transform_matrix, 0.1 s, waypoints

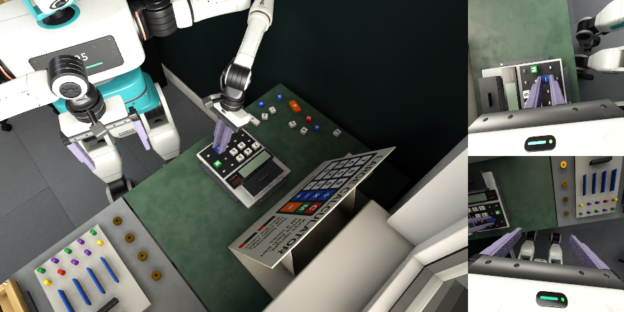R 373 8 254, 0 0 -100, 0 -100 0, 128. L 337 280 61, 10 -33 -94, -95 -30 0, 18. Base. Camera 874 121 905, -49 19 -85, 41 91 -3
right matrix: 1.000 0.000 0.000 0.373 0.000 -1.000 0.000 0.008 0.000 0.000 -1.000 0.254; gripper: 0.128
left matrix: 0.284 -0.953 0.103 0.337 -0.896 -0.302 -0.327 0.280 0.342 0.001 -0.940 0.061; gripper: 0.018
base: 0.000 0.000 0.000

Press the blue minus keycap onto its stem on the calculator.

left matrix: 0.289 -0.951 0.108 0.335 -0.894 -0.309 -0.324 0.281 0.342 -0.003 -0.940 0.049; gripper: 0.000
